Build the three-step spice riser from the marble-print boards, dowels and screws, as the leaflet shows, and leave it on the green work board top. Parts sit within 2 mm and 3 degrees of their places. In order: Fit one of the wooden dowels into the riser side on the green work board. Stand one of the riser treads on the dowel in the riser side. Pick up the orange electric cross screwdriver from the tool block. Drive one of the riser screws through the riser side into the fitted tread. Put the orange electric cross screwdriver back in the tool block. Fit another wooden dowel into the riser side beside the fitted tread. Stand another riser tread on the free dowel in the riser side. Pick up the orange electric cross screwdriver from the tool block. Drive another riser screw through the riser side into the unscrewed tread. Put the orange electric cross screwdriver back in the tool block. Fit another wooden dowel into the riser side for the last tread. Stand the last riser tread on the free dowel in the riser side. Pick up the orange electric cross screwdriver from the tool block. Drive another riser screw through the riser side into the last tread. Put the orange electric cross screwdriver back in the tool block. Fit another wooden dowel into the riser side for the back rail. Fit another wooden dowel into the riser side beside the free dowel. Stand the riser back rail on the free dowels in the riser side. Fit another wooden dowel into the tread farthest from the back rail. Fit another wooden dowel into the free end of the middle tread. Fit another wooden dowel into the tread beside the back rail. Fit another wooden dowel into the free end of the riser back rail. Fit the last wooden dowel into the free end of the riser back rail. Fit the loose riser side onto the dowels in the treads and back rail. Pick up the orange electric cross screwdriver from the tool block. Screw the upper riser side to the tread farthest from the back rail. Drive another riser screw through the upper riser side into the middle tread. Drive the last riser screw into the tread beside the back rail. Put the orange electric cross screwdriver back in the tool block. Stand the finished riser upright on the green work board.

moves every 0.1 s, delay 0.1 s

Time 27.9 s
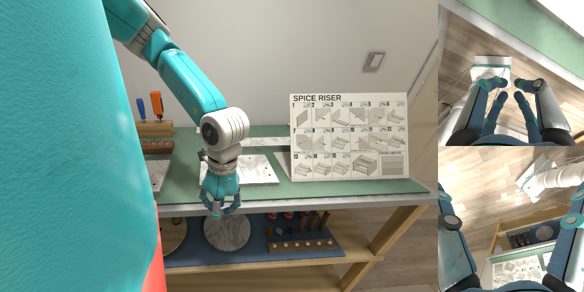C530 R588508227500600501448499586126t500395599i604500600m500604600r396500600e606472158 L500584316495600499521502598020t500517623i517500623m500483623r484500623e459490359 E559530

hold
hold
L499499500
hold
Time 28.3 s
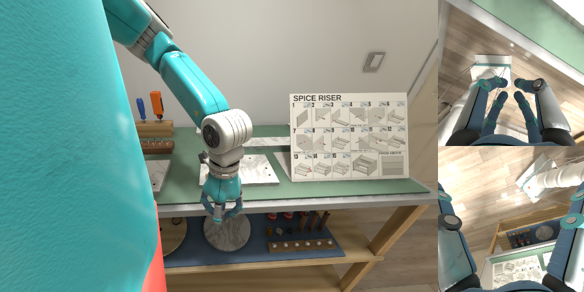C530 R588508227500600501448499586126t500395599i604500600m500604600r396500600e606472158 L501584315495600499521502598020t500517623i517500623m500483623r484500623e460492359 E559530

B503500498
B513500495
B525500490
B537500490
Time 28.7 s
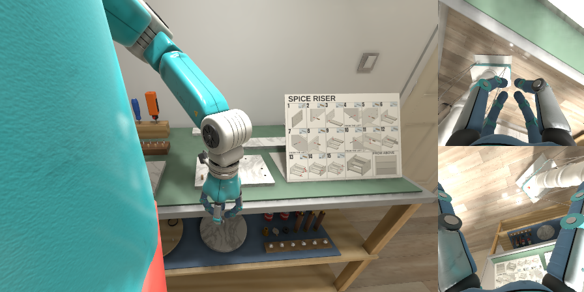C530 R588507227501600501449500586126t500395599i604500600m500604600r396500600e606472159 L501584315496600499521502598020t500517623i517500623m500483623r484500623e459492358 E559530

B547500487
L501500501 B556500482
B561500478
B562499478
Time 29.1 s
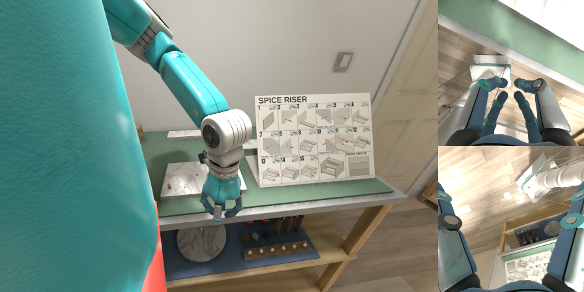C530 R588508227500600501448499586126t500395599i604500600m500604600r396500600e604472157 L501584315496600499521502598020t500517623i517500623m500483623r484500623e457492357 E559530

R500499499 B561498478
B555498483
B547498490
B537497498
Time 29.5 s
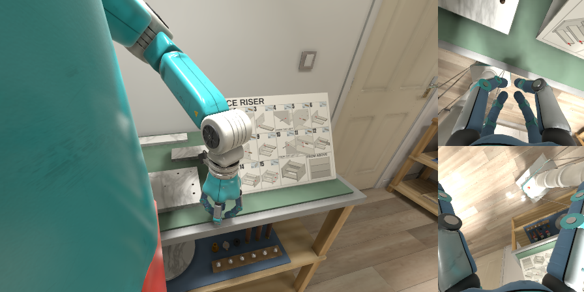C530 R588508227500600501448499586126t500395599i604500600m500604600r396500600e604472157 L501584315495600499521502598020t500517623i517500623m500483623r484500623e456492356 E559530

B525496505
B511496513
hold
hold
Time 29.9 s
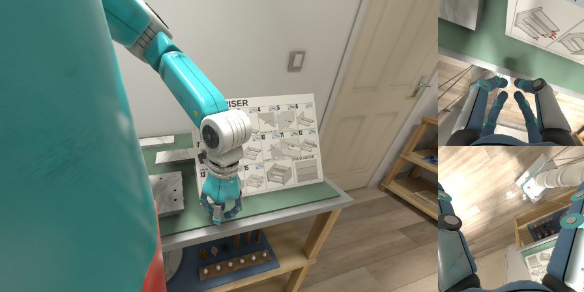C530 R587508226500600501448499586126t500395599i604500600m500604600r396500600e605472157 L500584315495600499521502598020t500517623i517500623m500483623r484500623e460492358 E559530

hold
hold
hold
hold
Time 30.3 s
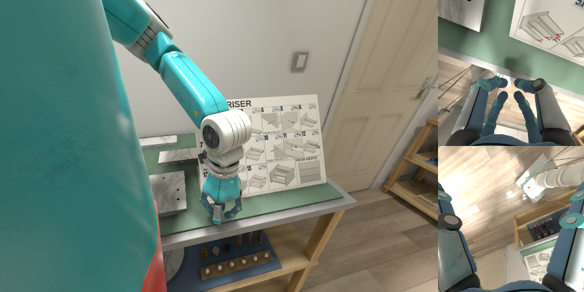C530 R588508227500600501448499586126t500395599i604500600m500604600r396500600e605472158 L501584315495600499521502598020t500517623i517500623m500483623r484500623e460492359 E559530

hold
hold
hold
L494498501500499500500 B500500500
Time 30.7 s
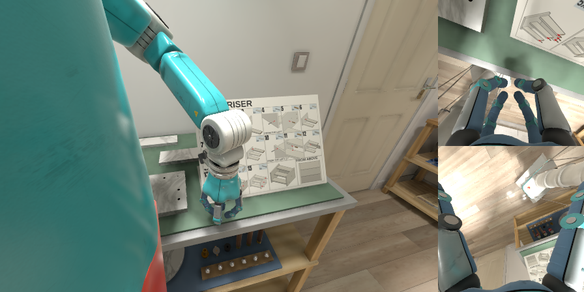C530 R588508227500600501448499586126t500395599i604500600m500604600r396500600e606472158 L501584315495600499521502598020t500517623i517500623m500483623r484500623e460492359 E559530

L486497502500497500500t500504500i504500500m500496500r495500500
L472495504500494499500t500513500i512500500m500487500r487500500
L460493506501491499500t500520500i520500500m500479500r479500500
L454491510501488499500t500525500i526500500m500474500r474500500
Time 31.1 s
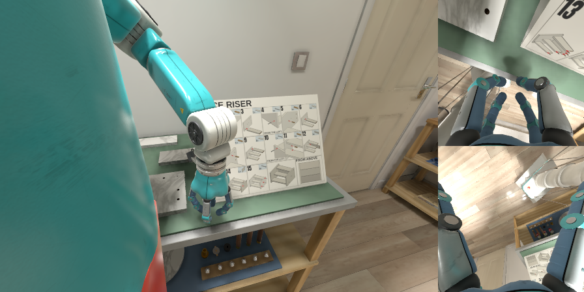C530 R588508227500600501448499586126t500395599i604500600m500604600r396500600e606472158 L493583316496600499515502599033t500524623i522500623m500477623r477500623e454490359 E559530

L454490516501487499500t500527500i529500500m500472500r471500500
L459489525500487499500t500528500i530500500m500471500r471500500
L464490533500487499500t500528500i530500500m500471500r471500500
L469491541500488499500t500526496i529500495m500471495r471500495
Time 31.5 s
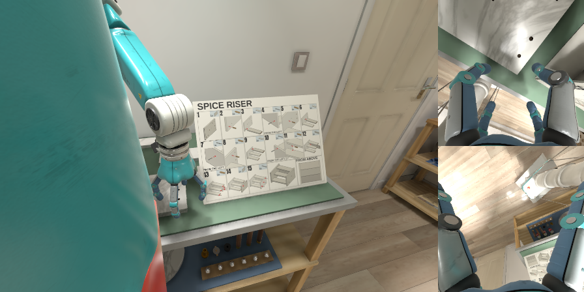C530 R588508227500600501448499586126t500395599i604500600m500604600r396500600e606472158 L474579325498600499495501600099t500557624i555500624m500445624r445500624e435479358 E559530

L472491547500489500500t500518495i520500494m500479494r479500494
L475492549501491500500t500512495i511500495m500488495r488500495
L476494547501493500500
L473494547500493500500
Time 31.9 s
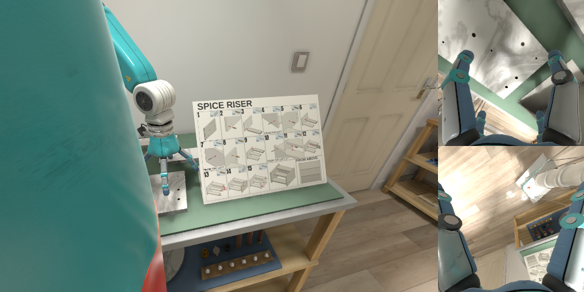C530 R588508227500600501448499586126t500395599i604500600m500604600r396500600e606472158 L463576346499600500480500598126t500580619i579500619m500421619r421500619e424464353 E559530

L471494548500493500500t500499500
L471495547500494499500
L471495545500495499500
L470495543500495500500
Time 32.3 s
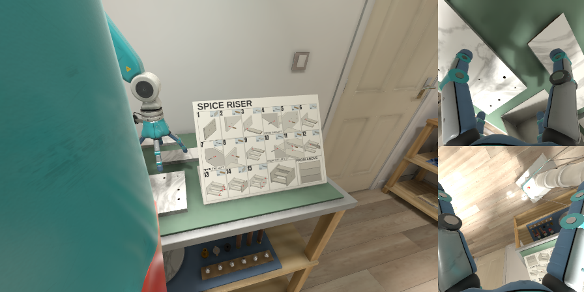C530 R588508227500600501448499586126t500395599i604500600m500604600r396500600e606472158 L451574366500600499470500596126t500580619i580500619m500420619r420500619e420458350 E559530

L470495541500495500500
L470495537500496500500
L471496532501496500500
L479497522
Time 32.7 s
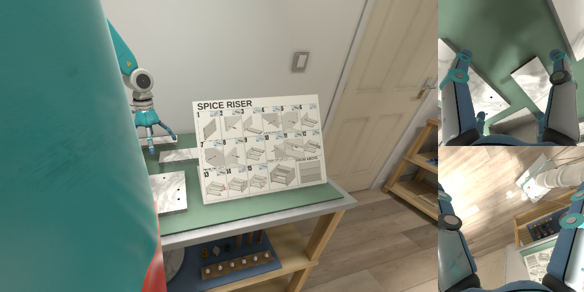C530 R588508227500600501448499586126t500395599i604500600m500604600r396500600e606472158 L438573384500600500464500593126t500580619i580500619m500420619r420500619e419458350 E559530

L487498513500499499500
L494498505
L498499501
hold
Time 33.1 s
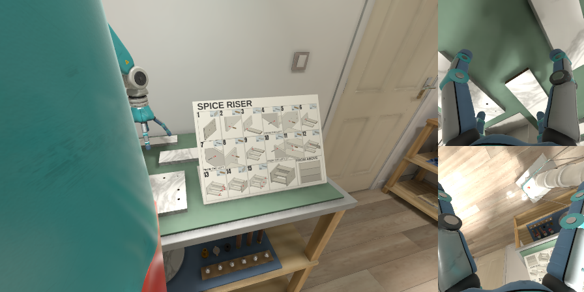C530 R588508227500600501448499586126t500395599i604500600m500604600r396500600e606472158 L434572389501600500462500592126t500580619i580500619m500420619r420500619e419459350 E559530

hold
hold
L504500501500503501500
L511502502500508501500
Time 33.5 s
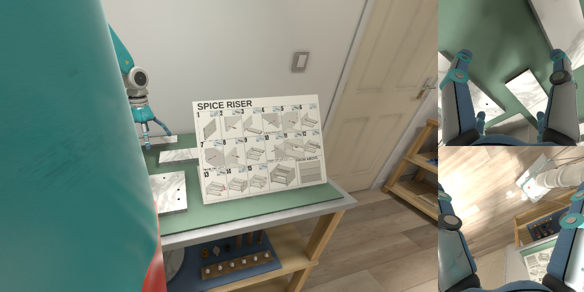C530 R588508227500600501448499586126t500395599i604500600m500604600r396500600e606472158 L434573389500600500462500593126t500580619i580500619m500420619r420500619e419459350 E559530

L520505504500515500500
L528508507500521500500
L536510509500526500500
L540510509500528500500
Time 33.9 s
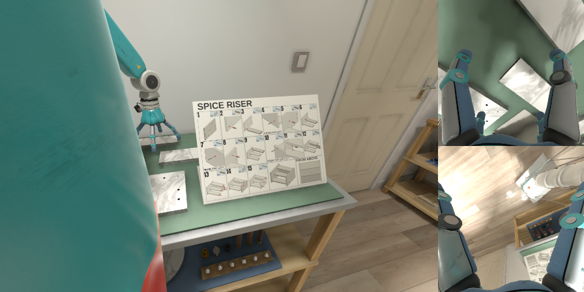C530 R588508227500600501448499586126t500395599i604500600m500604600r396500600e606472158 L444576391500600500487500599126t500580619i580500619m500420619r420500619e422463352 E559530

L541511509500530500500
L541511509500530500500
L537510509500527500500
L531508508501523500500
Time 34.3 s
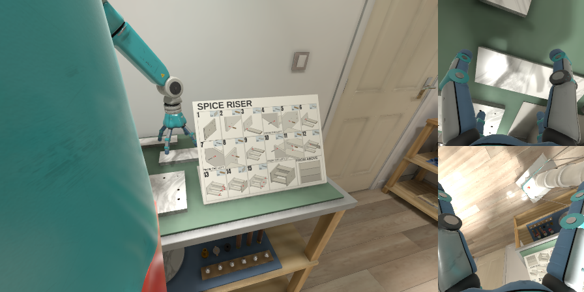C530 R588508227500600501448499586126t500395599i604500600m500604600r396500600e606472158 L462581395500600500531500595126t500580619i580500619m500420619r420500619e430473357 E559530

L523506505501517500500
L515503503500511500500
L506500501500505500500
hold
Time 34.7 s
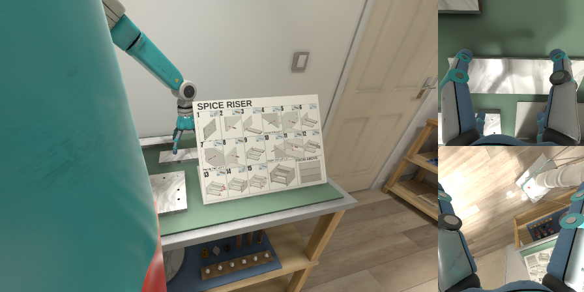C530 R588508227500600501448499586126t500395599i604500600m500604600r396500600e606472158 L471584397500600500552500586126t500580619i580500619m500420619r420500619e436479358 E559530

hold
hold
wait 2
L499503500
L499507499
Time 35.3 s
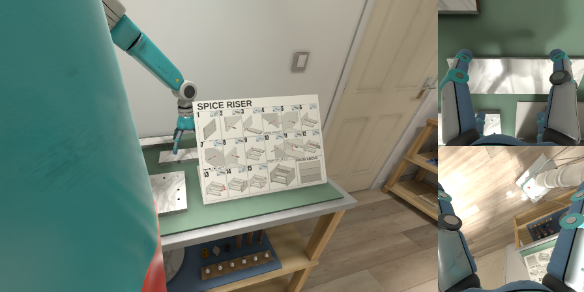C530 R588508227500600501448499586126t500395599i604500600m500604600r396500600e606472158 L471584397500600500552500585126t500580619i580500619m500420619r420500619e437479358 E559530

L499513499
L499517499
L500515499
L500510499
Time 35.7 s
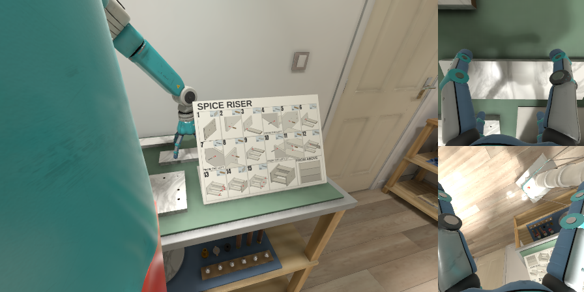C530 R588508227500600501448499586126t500395599i604500600m500604600r396500600e606472158 L471589397500600500552500585126t500580619i580500619m500420619r420500619e438484358 E559530

L499504499
hold
hold
hold
